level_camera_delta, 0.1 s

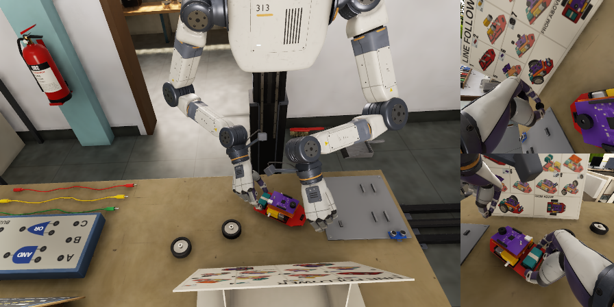R 54 747 551, 51 84 -17, -28 -2 -96, 34, tips 20 14 124, 17 83 125, 6 44 73, -10 40 65, -22 40 58. L 208 704 426, 39 92 -2, 9 -2 100, 5, tips 15 -33 124, 16 -61 125, 7 -45 63, -10 -42 56, -22 -42 51. Base. Camera 771, -5 70 72, 100 7 0

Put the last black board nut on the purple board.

R499510502502500501498t495501500i499496500m500500499r500500500l500500500 L481482516503535508495t502489497i501510497m500500500r500500500l500500500 B500500500
